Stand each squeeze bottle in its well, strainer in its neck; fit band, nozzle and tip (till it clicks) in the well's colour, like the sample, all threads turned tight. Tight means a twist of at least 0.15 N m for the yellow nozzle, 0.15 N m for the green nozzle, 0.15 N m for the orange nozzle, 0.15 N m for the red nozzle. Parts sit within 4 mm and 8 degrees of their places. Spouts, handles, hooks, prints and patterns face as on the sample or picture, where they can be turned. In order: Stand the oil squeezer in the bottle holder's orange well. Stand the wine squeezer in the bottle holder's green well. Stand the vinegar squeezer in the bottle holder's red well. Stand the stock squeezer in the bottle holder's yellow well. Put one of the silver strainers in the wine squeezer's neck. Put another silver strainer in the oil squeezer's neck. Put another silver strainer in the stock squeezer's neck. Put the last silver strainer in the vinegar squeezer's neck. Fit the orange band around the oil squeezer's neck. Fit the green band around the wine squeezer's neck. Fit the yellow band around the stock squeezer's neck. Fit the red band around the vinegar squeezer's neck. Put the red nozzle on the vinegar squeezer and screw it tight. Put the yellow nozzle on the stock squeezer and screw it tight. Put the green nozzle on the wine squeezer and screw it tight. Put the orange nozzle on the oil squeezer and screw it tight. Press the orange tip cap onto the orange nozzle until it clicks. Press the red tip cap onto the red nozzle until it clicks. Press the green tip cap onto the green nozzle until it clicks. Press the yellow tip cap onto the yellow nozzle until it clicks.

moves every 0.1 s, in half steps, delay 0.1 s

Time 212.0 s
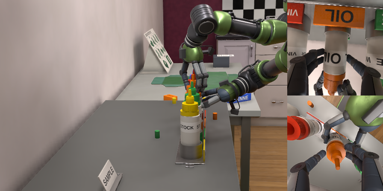C513 R538577605503600497558495419048t500467645i512533647m488533647e626532619 L540593604410538521478500403050t500534645i512467646m488468646e610528539

R499498498501362504500t500504500i500494499m500495500 L498498493500540502500
R496498499501406504500i500494499m500495500
R498496500501450504500i500495500m500495500 L502498499500514500500
R500498500t500504500i500495500m500495500
R502498500500518502500t500504500i500499500m500501500 L502498500502494500500
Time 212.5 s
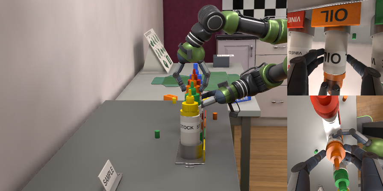C513 R537577605504600500598496479041t500470645i512528647m488528647e636532622 L539593604416538539458500409050t500534645i512467646m488468646e613531524

R504500501500570500500t500500501m500499500 L504500501502480500500
R504500501500616500500t500504499i500495499m500495499 L505500503502466500500
R504500501500646500500t500510497i500491498m500490498 L505498505500458500500
R501500502501658502500t500513496i500490498m500488497 L505498505500454500500
R501498502501662502500 L503498505500452500500
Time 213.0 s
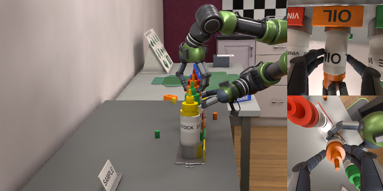C513 R538578605503600496563495422038t500472645i512527646m488528647e629532620 L539593604410537522476500403050t500534645i512467646m488468646e611529536

R501498502504638501500t500506499i500495499m500494499 L503498505500460500500
R502496500502596500500t500499500i500500501m500500501 L503498503500472500500
R500498500502526499500t500498500i500502500m500502500 L504498499498494500500
R500498498500450500500t500497500i500503500m500503500 L503498495500514500500
R501500496500392498500t500496500i500503499m500503499 L504498491500530500500
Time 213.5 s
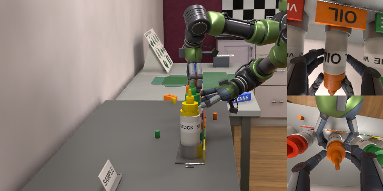C513 R538578605500600496516496401043t500470645i512530647m488530647e622531617 L539593605408537508491500400050t500534645i512467646m488468646e608525547

R501498494500358500500t500496500i500503499m500504499 L502498490500538500500
R501498496502344500500i500502500m500503500 L501498490500542500500
R499498498501340502500t500498500i500502500 L498498491500544500500
R498498500501362504500t500504500i500496500m500495500 L500498494500538502500
R496498499501406504500t500504501m500495500
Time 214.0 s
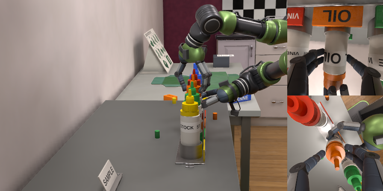C513 R538578605505600499591495459048t500467645i512532646m488533647e633532621 L539593604413538532465500406050t500534645i512467646m488468646e612530529

R498496500501448504500t500504501i500495500m500495500
Rt500504500i500495500m500495500
Rt500505500i500501500m500499500
Rt500501500i500499500m500499500
Rt500506498i500495499m500495499
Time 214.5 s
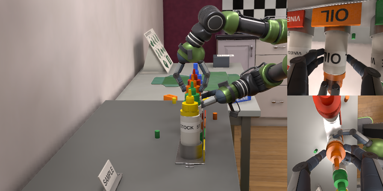C513 R537577605503600500598497481041t500472646i512530647m488530647e636532622 L539593604415537536461499408050t500534645i512467646m488468646e613531526

Rt500510497i500490498m500490498
Rt500513496i500488497m500488497
R502500499500526500500t500519493i500483495m500483495
R502500500500572500500t500524490i500479493m500479493
R504500501500616500500t500524490m500479493
R502498500500646500500t500524491i500478494m500478493
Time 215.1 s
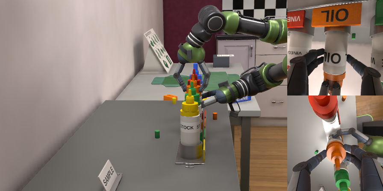C513 R538578605504600499593496462036t500474644i512528646m488528646e633532621 L539592604415537536460499408050t500534645i512467646m488468646e613531526

R502498500501632502500
R500498500501590502500i500478493
hold
Lt500485497i500510499m500510499
hold
